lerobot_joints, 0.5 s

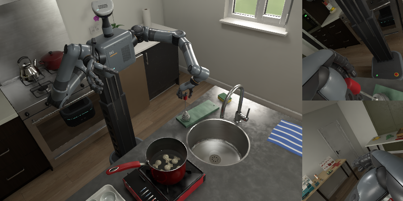R joints 14 68 40 127 -136 91 -74, 512 -383 1584, 89 25 -37, 29 -96 5, 96, tips 17 -13 122, 29 106 123, 6 107 125, -18 107 121. L joints 69 50 -74 80 120 -90 -107, 530 161 1141, -1 1 -100, 84 55 0, 36, tips 16 -20 123, 26 -73 124, 6 -73 124, -13 -40 67. Torso joints 922. Base. Camera 1239 -838 2100, -57 54 -62, 75 66 -11
{"right_j1.pos": 13.5, "right_j2.pos": 67.7, "right_j3.pos": 40.3, "right_j4.pos": 127.1, "right_j5.pos": -135.7, "right_j6.pos": 90.5, "right_j7.pos": -74.1, "right_grip.pos": 100, "right_thumb_x.pos": 16.8, "right_thumb_y.pos": -12.7, "right_thumb_z.pos": 121.9, "right_index_x.pos": 29.1, "right_index_y.pos": 106.0, "right_index_z.pos": 123.5, "right_middle_x.pos": 5.6, "right_middle_y.pos": 107.0, "right_middle_z.pos": 124.6, "right_ring_x.pos": -18.0, "right_ring_y.pos": 106.8, "right_ring_z.pos": 121.1, "left_j1.pos": 69.2, "left_j2.pos": 49.9, "left_j3.pos": -73.8, "left_j4.pos": 79.6, "left_j5.pos": 120.3, "left_j6.pos": -89.8, "left_j7.pos": -107.1, "left_grip.pos": 38, "left_thumb_x.pos": 16.3, "left_thumb_y.pos": -20.2, "left_thumb_z.pos": 123.3, "left_index_x.pos": 25.9, "left_index_y.pos": -72.8, "left_index_z.pos": 124.1, "left_middle_x.pos": 5.6, "left_middle_y.pos": -73.1, "left_middle_z.pos": 124.3, "left_ring_x.pos": -13.1, "left_ring_y.pos": -40.2, "left_ring_z.pos": 66.6, "t1.pos": 922.0, "forward.pos": 0.0, "left.pos": 0.0, "turn_left.pos": 0.0}

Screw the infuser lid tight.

{"right_j1.pos": 13.7, "right_j2.pos": 67.8, "right_j3.pos": 40.2, "right_j4.pos": 127.0, "right_j5.pos": -135.6, "right_j6.pos": 90.6, "right_j7.pos": -74.2, "right_grip.pos": 100, "right_thumb_x.pos": 16.8, "right_thumb_y.pos": -12.7, "right_thumb_z.pos": 121.9, "right_index_x.pos": 29.1, "right_index_y.pos": 105.9, "right_index_z.pos": 123.5, "right_middle_x.pos": 5.6, "right_middle_y.pos": 107.0, "right_middle_z.pos": 124.6, "right_ring_x.pos": -18.0, "right_ring_y.pos": 106.8, "right_ring_z.pos": 121.1, "left_j1.pos": 65.4, "left_j2.pos": 70.0, "left_j3.pos": -77.5, "left_j4.pos": 104.5, "left_j5.pos": 116.3, "left_j6.pos": -48.3, "left_j7.pos": -55.6, "left_grip.pos": 38, "left_thumb_x.pos": 16.4, "left_thumb_y.pos": -19.7, "left_thumb_z.pos": 123.4, "left_index_x.pos": 26.0, "left_index_y.pos": -72.6, "left_index_z.pos": 124.2, "left_middle_x.pos": 5.6, "left_middle_y.pos": -73.0, "left_middle_z.pos": 124.3, "left_ring_x.pos": -13.1, "left_ring_y.pos": -40.2, "left_ring_z.pos": 66.8, "t1.pos": 921.0, "forward.pos": -0.1, "left.pos": 0.0, "turn_left.pos": 0.0}
